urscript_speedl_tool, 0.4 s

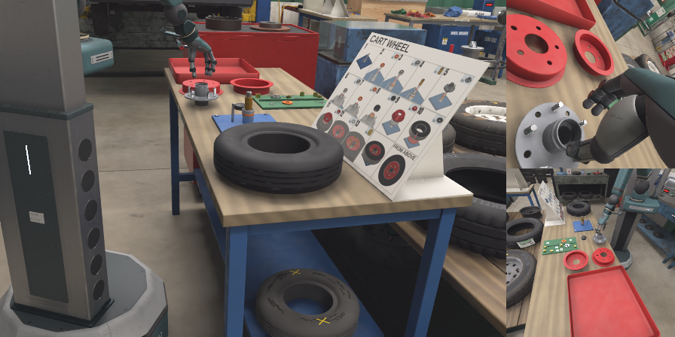R -170 346 1691, 5 100 -5, 68 0 73, 51, tips 15 14 125, 24 79 126, 6 80 126. Base. Camera 1261, 2 39 92, 100 -5 0

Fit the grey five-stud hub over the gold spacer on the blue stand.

speedl(in_tool([-0.002, -0.003, 0.047, -0.02, -0.02, -0.02]), a=5)
rq_move(120)
set_thumb([0.000, 0.000, 0.000])
set_index([0.000, 0.000, 0.000])
set_middle([0.000, 0.000, 0.000])
set_base([0.000, 0.000, 0.000])
